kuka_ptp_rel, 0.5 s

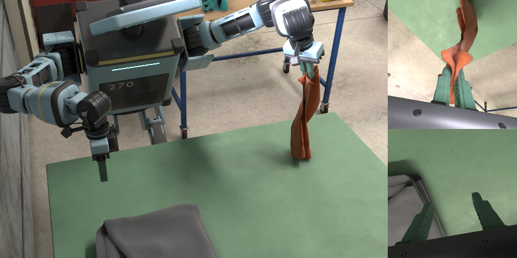R joints 133 33 -89 83 95 -95 -36, 598 -194 164, 9 -1 -100, -99 6 -9, 61. L joints 168 47 -123 71 98 -114 -41, 522 483 324, -9 36 -93, -81 -57 -14, 8. Torso joints 350. Base. Camera 1702 -267 1091, -77 24 -59, 30 95 0

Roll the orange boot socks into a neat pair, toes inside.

R: PTP_REL {A1 -0.09, A2 0.00, A3 -0.04, A4 -0.02, A5 -0.03, A6 0.06, A7 -0.02}
L: PTP_REL {A1 -3.48, A2 0.68, A3 2.94, A4 4.17, A5 -0.03, A6 0.87, A7 5.29}
L: GRIP(6.3)
